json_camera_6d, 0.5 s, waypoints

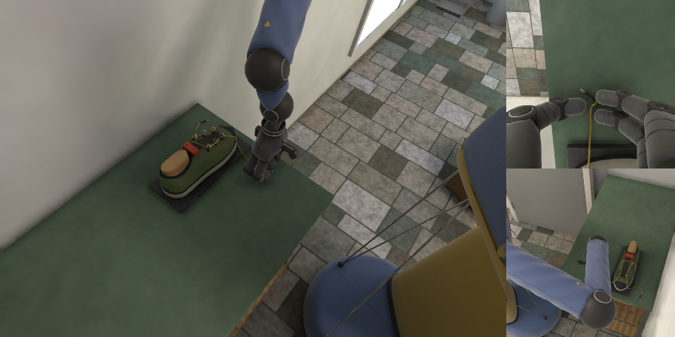R 38 2 926, -6 55 83, -66 61 -44, 11, tips 0 -18 159, 15 16 160, -15 16 160. Base. Camera 792, 5 -54 -84
{"arm": {"position": [0.038, 0.002, 0.926], "rotation": [0.752, 0.573, -0.325, -0.657, 0.610, -0.444], "gripper": 0.011, "thumb": [0.000, -0.018, 0.159], "index": [0.015, 0.016, 0.160], "middle": [-0.015, 0.016, 0.160]}, "base": [0.000, 0.000, 0.000]}

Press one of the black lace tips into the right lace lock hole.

{"arm": {"position": [0.037, 0.011, 0.939], "rotation": [0.822, 0.500, -0.273, -0.567, 0.670, -0.480], "gripper": 0.013, "thumb": [0.000, -0.018, 0.159], "index": [0.015, 0.016, 0.160], "middle": [-0.015, 0.017, 0.161]}, "base": [0.000, 0.000, 0.001]}
